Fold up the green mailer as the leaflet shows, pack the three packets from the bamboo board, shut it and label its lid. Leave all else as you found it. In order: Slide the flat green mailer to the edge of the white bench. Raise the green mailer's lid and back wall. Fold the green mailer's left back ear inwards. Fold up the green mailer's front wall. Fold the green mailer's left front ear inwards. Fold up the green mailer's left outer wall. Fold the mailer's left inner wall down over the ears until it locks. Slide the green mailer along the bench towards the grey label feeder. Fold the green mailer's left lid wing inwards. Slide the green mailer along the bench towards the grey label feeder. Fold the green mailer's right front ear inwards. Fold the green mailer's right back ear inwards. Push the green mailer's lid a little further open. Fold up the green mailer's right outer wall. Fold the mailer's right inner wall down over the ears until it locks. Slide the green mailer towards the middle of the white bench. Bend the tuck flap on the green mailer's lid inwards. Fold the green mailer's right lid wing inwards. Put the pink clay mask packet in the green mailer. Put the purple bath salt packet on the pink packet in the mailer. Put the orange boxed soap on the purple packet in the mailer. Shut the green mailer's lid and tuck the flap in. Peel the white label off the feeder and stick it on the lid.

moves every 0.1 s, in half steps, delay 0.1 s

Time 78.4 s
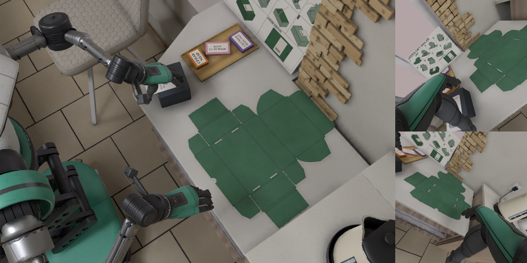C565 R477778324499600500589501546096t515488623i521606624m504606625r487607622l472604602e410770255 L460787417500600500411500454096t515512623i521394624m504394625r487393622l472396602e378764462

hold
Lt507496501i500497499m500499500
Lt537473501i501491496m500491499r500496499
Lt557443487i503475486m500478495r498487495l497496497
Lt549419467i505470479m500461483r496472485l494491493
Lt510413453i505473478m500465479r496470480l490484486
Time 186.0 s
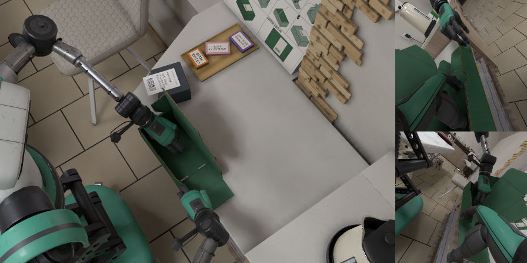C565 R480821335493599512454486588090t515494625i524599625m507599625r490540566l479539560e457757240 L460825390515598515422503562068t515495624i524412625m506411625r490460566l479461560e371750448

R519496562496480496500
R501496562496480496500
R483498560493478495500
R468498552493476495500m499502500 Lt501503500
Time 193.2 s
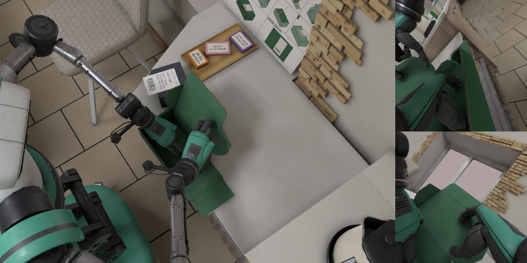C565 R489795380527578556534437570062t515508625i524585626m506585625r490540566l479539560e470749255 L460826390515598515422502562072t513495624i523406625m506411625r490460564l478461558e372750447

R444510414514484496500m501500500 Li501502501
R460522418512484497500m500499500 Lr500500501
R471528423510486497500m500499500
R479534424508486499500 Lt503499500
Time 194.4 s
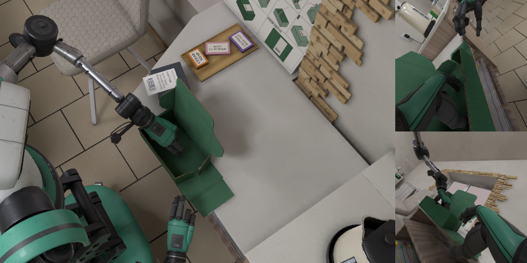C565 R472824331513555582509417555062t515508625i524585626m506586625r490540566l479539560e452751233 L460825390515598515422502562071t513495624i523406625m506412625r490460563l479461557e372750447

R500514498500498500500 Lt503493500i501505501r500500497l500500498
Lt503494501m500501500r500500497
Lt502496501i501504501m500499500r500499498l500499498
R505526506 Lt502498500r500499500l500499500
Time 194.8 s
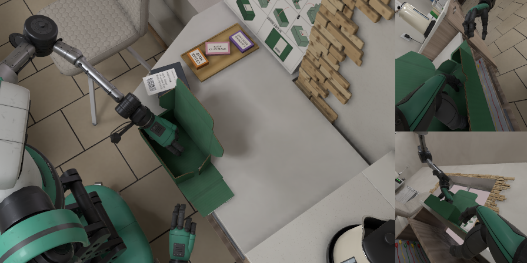C565 R471830329512553584507415552062t515508625i524585626m506586625r490540566l479539560e453756236 L460825390515598515422502562070t513494624i523405625m506414625r490460561l479461555e372750447

R508570513 Lt502499500i501503500m500498500r500500501l500500501
R515578528e512562551 Lm500499500r500500502
R529544545e515542547 Ll500500501
R536506548 Li501503501l500500501
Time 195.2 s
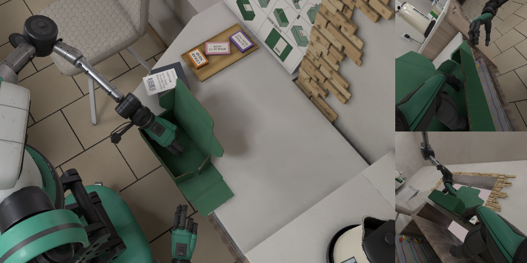C565 R472841332511552584508415552062t515508625i524585626m506586625r490540566l479539560e454765242 L460826390515598515422502562071t513495624i523405625m506412625r490459562l478460556e372750448

R529484541 Lt503499501r500501501
R520464532496494498500t500504500i500495500m500496500 Lm500499500r500501502l501501501
R512448521492482499500m500496500 Ll501500501
R508436519490472501500t500508500i500491500m500495500
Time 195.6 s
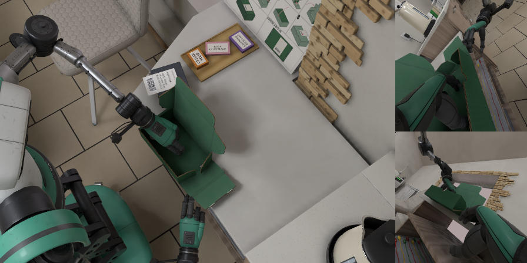C565 R478839340510553584506415553059t515509625i524584626m506582625r490540566l479539560e457766246 L460826390515598516421502562071t513495624i521406625m506412625r490460563l478460557e372750447

R507434525490470501500t500504500i500495500m500496501 Lt502496500i503504501m500501500
R502440536492466501500t500508500i500495500m500496501 Lt502494500i503506501m500503500r499499498l500500498
R501448548492462501500t500504500i500495500m500497500 Lt502493500r500500497
R508450549494464501500t500504500 Lt502495501i503506501r500500497l500500498
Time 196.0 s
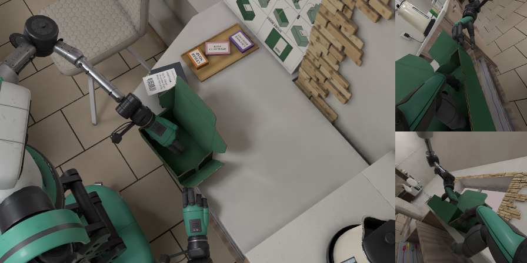C565 R478826345492558581494418558043t515516625i524574625m507575626r490540566l479539560e461757245 L460826390515598516421502562070t513494624i521405625m506412625r490460564l479460557e372750447

R513448539498468500500t500502499i500499500m500498499 Lt502497501i503505501m500499500r500499497l500499498
R514448531500472500500t500507499i500499500m500496499r500500498l500500498 Lt502498501r500499499
R513454529498472498500t500501500i501503500m499500500r499500500l501500500e528480535 Lt502499500i503504500l500500501
R506468534492474497500i501505500m500501500 Lt502498500r500500501
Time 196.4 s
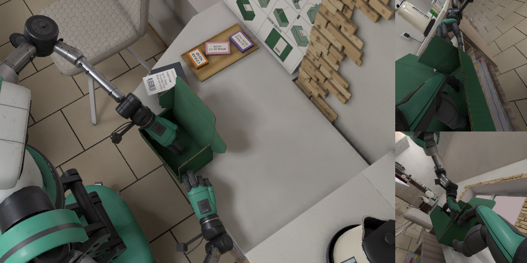C565 R479815354473559576480419556034t516521624i523568625m507571625r490540566l479539559e466754252 L460825390515598516421501562070t513494624i521405625m506413625r490459560l478459554e372750447

R496482537483478494500i501508501r500500501l500500501 Lt502495500i503505501m500501500
R488494536474480487500i501510502 Lt502496500m500501500l501500500
R486502534468482482500i501512503 Lt502497500i503504501m500499500
R489508527463484478500i501511503 Lt502498501
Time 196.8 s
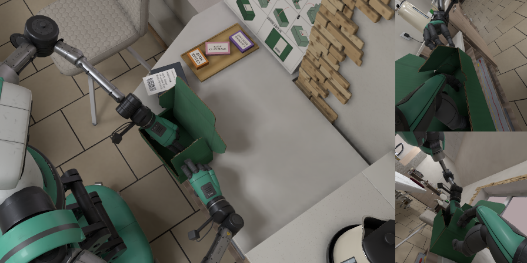C565 R479810360464569563466427560034t515521625i523567624m507572625r490540566l479539560e472749259 L460826390515598516421502562070t513495624i521405625m506413625r490459561l479460556e372750448

R492512519461488474500i500507501 Lt502499501i503504501r500500501l500500501
R495516513461492474500i500501500 Lr500500502
R497520508461494474500i500496499m500501501 Lt503500500i503503501l500501502
R499524506465498476500t500507500i500490499m500496501 Lt503498500i503504501
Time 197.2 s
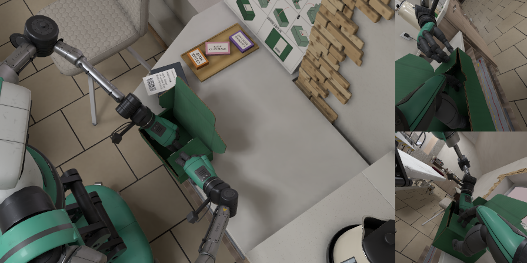C565 R477812363473588538450453572039t515521625i524578626m506572624r490540566l479539560e475740265 L460826390515598516421502562071t512494624i521405625m506412625r490459562l479460556e372750448

R500532502469500477500t500511500i500486500m500491502 Lt503498500m500499500l501500500
R502528502478500484500t500512500i499487500m500502501 Lr500500499l500500499
R504524500t500501499i499499499m500500499 Lt503499501
R506520495t500502498i499500498m500500498r500500498l500500499 Lt502500501i503504501m500499500r499500500
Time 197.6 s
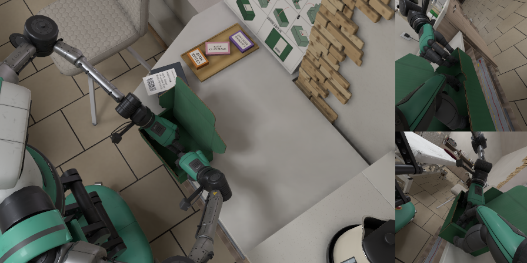C565 R477817364487597518443477579022t515530625i524567626m507568626r490540566l479539560e478733271 L460826390515598516421502562070t513494624i521405625m506412625r490459563l479460557e372750448

R509512493502500502500t500505498i499497498m500494499l500500498 Ll500500501
R511506493t500509498i499491499m500492499r500500497l501500497 Lr500500501
R507504495t500508499m499492499 Lt503497500i503504500m500501500
Rt501506498i499491498m499492498r500501498l500501498 Lt503494500i503506501m500502500r500500499l501500499
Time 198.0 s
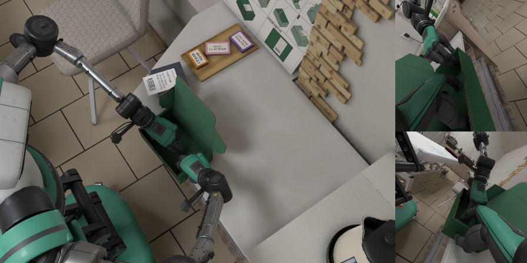C565 R478819363487597518444478579019t515535623i524568625m507569625r490540564l479539558e478734271 L460825390515598516421502562071t513494624i521405625m506412625r490459563l478461557e372750448

Rt501506498r500501498 Li503507501m500503500r500500497l501499498
Rt501507498i499491498m500492498l500501499 Lt503496501i503506501m500501500
Rr500501498l500500499 Lt502498501r500499498l500499498
Rt501508497m500491497 Li503505501m500498500r500500499
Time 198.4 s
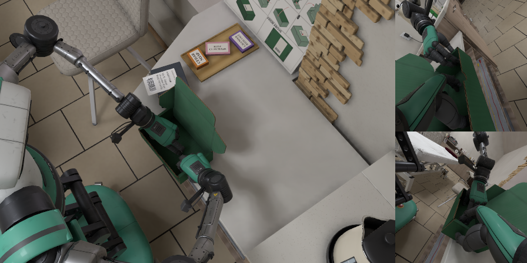C565 R477819363487597518443478579015t515537622i524567625m506567625r490541562l478540556e477734271 L460826390515598516421502562069t513493624i521404625m506414625r490459561l479460556e372750448

Rt501509497i499490497l500500499 Lt502499500r500500501l500501500
Rt501510496i499489497m499490496 Lt503500500i503504501l500501501
R506500497t501511496r499500499l501500499 Lr500500502l500501502
R506492497t501512495i498488496m499489496
R506484497t502513495r500500499l500501499e500486498 Lr500500502
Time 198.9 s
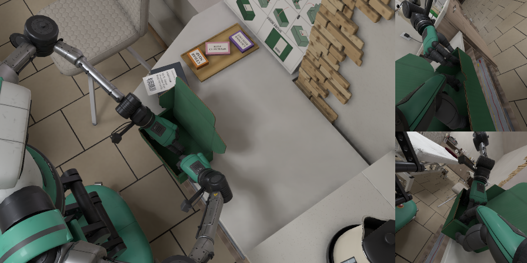C565 R478819363487597518443478579014t515538622i524566626m506567625r490542560l478540554e477734271 L460826390515598516421502562070t513494624i521405625m506412625r490459562l478461556e372750448

R506478497t502514494i498487496 Lm500499500l501500501
R506480497t502515494i499487496m500488495r500501499l500501499 Lt502500500
Rt502516493i499487496r500501499 Lr500501501l501500501
Rt502517493m500488495 Li503503500l500500501
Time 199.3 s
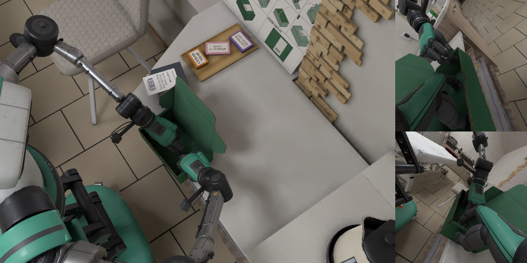C565 R478816362487598518443478579010t516539622i523564625m506565625r490542559l478541553e477731270 L460826390515598516421502562071t513494624i521405625m506412625r490459563l479461557e372750448

Rt502518492i498487496r500500499l500500499
Rt502519492i498486496m499488495 Lt502500501r500500501
Rt502520491i497485495m499487495r500500499
Rt502521491m499486495
R508498503500498502500t501511496i499492498m499493498
